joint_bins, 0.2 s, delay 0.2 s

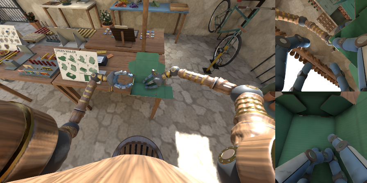R joints 46 73 -106 91 120 -45 66, 672 -19 840, -5 77 -64, 73 -41 -55, 0, tips 0 23 160, 32 5 190, -1 28 187, -25 3 188. L joints 75 31 -78 101 120 -80 -74, 578 119 992, -3 -100 3, 0 -3 -100, 81, tips 0 51 178, 49 0 179, 0 -49 179, -49 0 179. Torso joints 308. Base. Camera 103 7 1542, 56 6 -83, 10 -99 0

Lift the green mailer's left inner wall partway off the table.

128 128 128 128 128 128 128 1 128 128 128 128 128 128 128 128 128 128 128 128 132 136 130 124 128 120 127 104 128 128 128 128 128 128 128 128 128 128 128 128 129 128 128 128
